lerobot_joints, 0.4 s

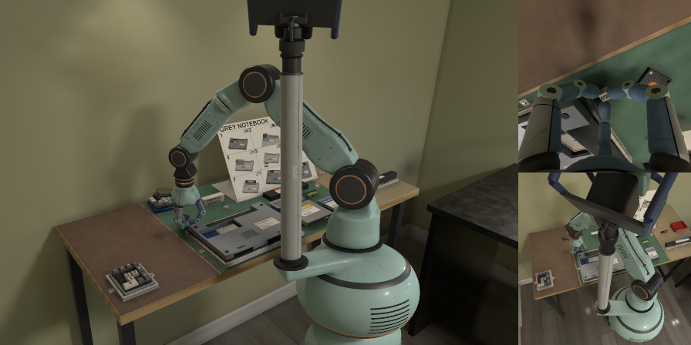R joints -48 40 97 -9 39 90, 335 401 870, 0 0 -100, 82 -57 0, 16, tips 0 -17 133, 13 7 132, -15 9 133. Torso joints 283. Base. Camera -958 622 1617, 86 -32 -39, -33 -94 3
{"j1.pos": -48.4, "j2.pos": 39.8, "j3.pos": 96.7, "j4.pos": -9.0, "j5.pos": 38.6, "j6.pos": 90.1, "grip.pos": 12, "thumb_x.pos": 0.0, "thumb_y.pos": -16.8, "thumb_z.pos": 132.7, "index_x.pos": 12.7, "index_y.pos": 7.4, "index_z.pos": 132.3, "middle_x.pos": -14.8, "middle_y.pos": 8.8, "middle_z.pos": 132.8, "t1.pos": 282.6, "forward.pos": 0.0, "left.pos": 0.0, "turn_left.pos": 0.0}

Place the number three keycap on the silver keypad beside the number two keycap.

{"j1.pos": -52.8, "j2.pos": 34.0, "j3.pos": 102.5, "j4.pos": -8.5, "j5.pos": 33.7, "j6.pos": 70.2, "grip.pos": 1, "thumb_x.pos": 0.0, "thumb_y.pos": -13.3, "thumb_z.pos": 131.0, "index_x.pos": 9.9, "index_y.pos": 5.3, "index_z.pos": 130.0, "middle_x.pos": -9.8, "middle_y.pos": 5.8, "middle_z.pos": 129.8, "t1.pos": 282.6, "forward.pos": 0.0, "left.pos": 0.0, "turn_left.pos": 0.0}
